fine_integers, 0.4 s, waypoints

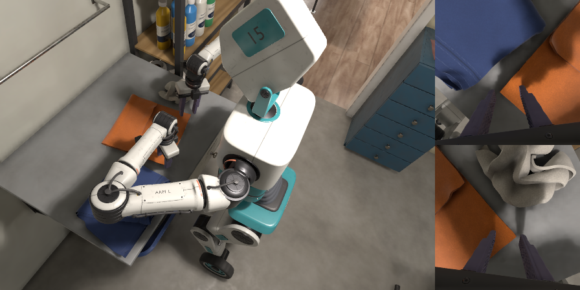R 386 -125 205, 6 7 -100, -64 -76 -10, 48. L 344 129 206, 8 -5 -100, 86 -50 9, 49. Base. Camera 3 602 1201, 16 -53 -83, -88 -45 12
38604,-12458,20507,-28657,10437,-523,4830,34354,12869,20555,26541,15206,697,4858,0,0,0

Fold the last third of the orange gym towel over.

38555,-12535,18488,-28656,10434,-548,4830,34514,12798,18516,26533,15196,710,4858,0,0,2
